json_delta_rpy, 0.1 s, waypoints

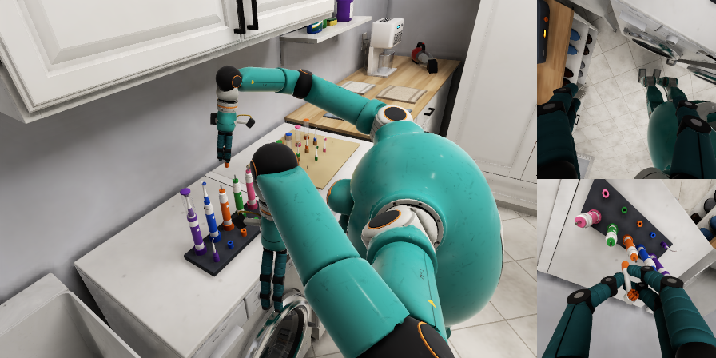R 524 -78 282, 15 15 -98, -32 94 10, 0, tips 0 -10 145, 12 9 147, -12 1 144. L 246 312 277, 0 1 -100, 0 -100 -1, 126, tips 0 75 145, 12 -74 147, -12 -74 147. Base. Camera 120 717 772, 27 -79 -55, -96 -27 -7

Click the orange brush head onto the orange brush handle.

{"right": {"position": {"x": 13.1, "y": 32.2, "z": -29.9}, "rotation": {"roll": 0.2, "pitch": -0.4, "yaw": 0.0}, "thumb": {"thumb_x": 0.0, "thumb_y": 8.3, "thumb_z": -3.1}, "index": {"index_x": 0.0, "index_y": -10.0, "index_z": -5.0}, "middle": {"middle_x": 0.0, "middle_y": -3.3, "middle_z": -1.3}}, "left": {"position": {"x": 0.2, "y": 0.0, "z": 0.4}, "rotation": {"roll": -0.1, "pitch": 0.0, "yaw": 0.0}}, "base": {"forward": -0.2, "left": -0.3, "turn_left": 0.0}}
